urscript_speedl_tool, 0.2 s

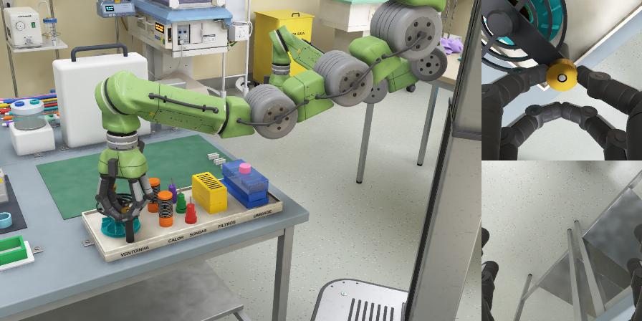R 141 583 1577, 0 100 0, -33 0 -94, 126, tips 18 -74 147, 18 74 147, -18 74 147, -18 -74 147. L -225 556 900, -2 100 -8, 97 0 -25, 19, tips 18 17 145, 18 -17 146, -18 -5 140, -18 5 140. Base. Camera 650, 1 43 90, 100 -3 0

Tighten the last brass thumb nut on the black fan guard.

speedl(in_tool([0.000, 0.000, 0.000, 0.00, 0.00, 0.00]), a=5) # right
rq_move(0) # right
set_thumb([0.000, 0.000, 0.000]) # right
set_index([0.000, 0.000, 0.000]) # right
set_middle([0.000, 0.000, 0.000]) # right
set_ring([0.000, 0.000, 0.000]) # right
speedl(in_tool([0.010, -0.037, 0.000, 0.18, 0.00, 2.08]), a=5) # left
rq_move(247) # left
set_thumb([0.000, 0.003, 0.006]) # left
set_index([0.000, 0.001, 0.005]) # left
set_middle([0.000, -0.001, 0.008]) # left
set_ring([0.000, 0.001, 0.006]) # left
set_base([0.000, 0.000, 0.00])
